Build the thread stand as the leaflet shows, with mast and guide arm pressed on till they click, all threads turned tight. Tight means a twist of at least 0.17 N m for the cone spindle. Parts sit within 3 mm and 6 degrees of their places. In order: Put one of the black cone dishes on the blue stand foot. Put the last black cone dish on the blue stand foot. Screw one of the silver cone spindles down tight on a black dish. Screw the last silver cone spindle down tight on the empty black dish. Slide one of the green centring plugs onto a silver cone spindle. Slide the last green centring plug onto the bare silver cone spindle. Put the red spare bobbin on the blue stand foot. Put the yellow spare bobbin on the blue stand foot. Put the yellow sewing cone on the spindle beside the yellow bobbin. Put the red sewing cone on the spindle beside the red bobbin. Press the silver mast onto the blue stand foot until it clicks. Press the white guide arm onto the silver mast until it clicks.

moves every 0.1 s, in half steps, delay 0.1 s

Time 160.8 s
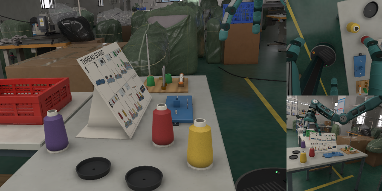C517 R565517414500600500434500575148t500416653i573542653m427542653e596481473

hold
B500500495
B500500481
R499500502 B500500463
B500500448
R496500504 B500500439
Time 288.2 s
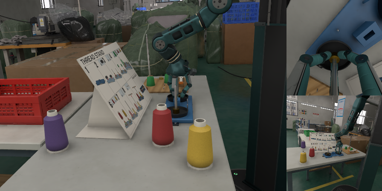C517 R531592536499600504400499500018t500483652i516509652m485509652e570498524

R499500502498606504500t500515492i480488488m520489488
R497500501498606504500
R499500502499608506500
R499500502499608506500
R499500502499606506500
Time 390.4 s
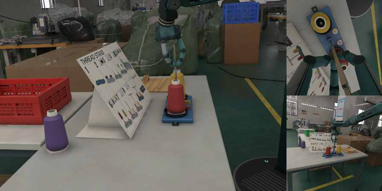C517 R525553515517598495545488412001t500495647i512507652m494503648e583479523

hold
R504514500
R504504500
R502498501
R502494501
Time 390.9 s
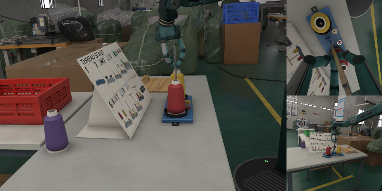C517 R526553515518598495545487412001t500494647i512507652m494503648e584481523

R502492501
R502494501
hold
hold
R498496499
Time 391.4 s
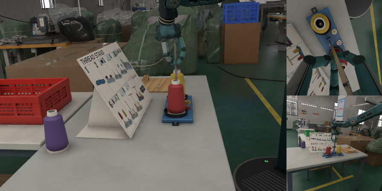C517 R526552515518598495545487412001t500494648i512507652m494503648e585482524

R500492500
R500490500
R502492501
R500494500
R500498500
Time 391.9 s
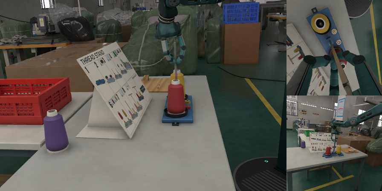C517 R526550515518598495545487412001t500494648i512507652m494503648e585483524

hold
hold
R502502501501500503500
R504506502
R502510501
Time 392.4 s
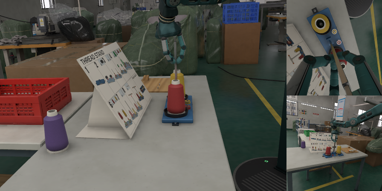C517 R526550515517598496545488412001t500494648i512507652m494503648e586483524

R500510500
R500506500
hold
hold
hold
R500506500
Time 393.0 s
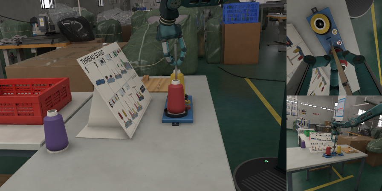C517 R526552515517598495545488412001t500494648i512507652m494503648e586484524

R500514500
R500516500
R502522501
R502530501
R503534499
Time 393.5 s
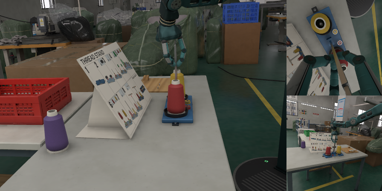C517 R526553516516599495545488412001t500495647i512507652m494503648e585482524

R504534500m536479461
hold
hold
R502526505
R503516504
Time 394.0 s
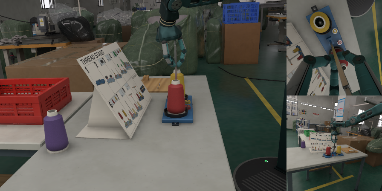C517 R526553515516599495545488412001t500495647i512507652m494503648e584481523

R503508504
R502500505
R502496505
R502494505
R502494505m536479460
